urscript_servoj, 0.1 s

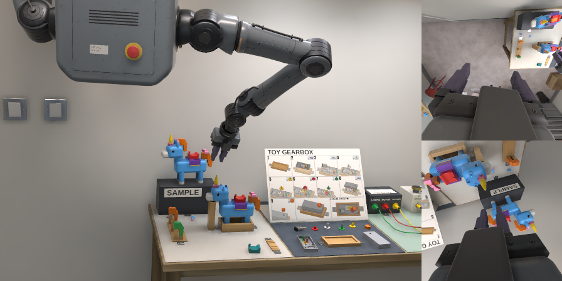R joints 20 83 -71 126 -13 -28 -92, 339 -304 281, 45 25 -86, -25 96 15, 21. L joints 148 23 -125 136 -47 32 -162, 320 108 591, 0 0 -100, 0 -100 0, 94. Torso joints 711. Base. Camera -1589 -297 838, 97 1 -25, 3 -100 6
servoj([0.3491, 1.4461, -1.2417, 2.2035, -0.2220, -0.4918, -1.6072]) # right
rq_move(197) # right
servoj([2.5856, 0.4080, -2.1827, 2.3722, -0.8252, 0.5509, -2.8275]) # left
rq_move(0) # left
set_torso([0.711])
set_base([0.000, 0.000, 0.0000])

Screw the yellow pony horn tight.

servoj([0.4419, 1.3566, -1.2105, 2.1628, -0.5628, -0.5542, -1.8360]) # right
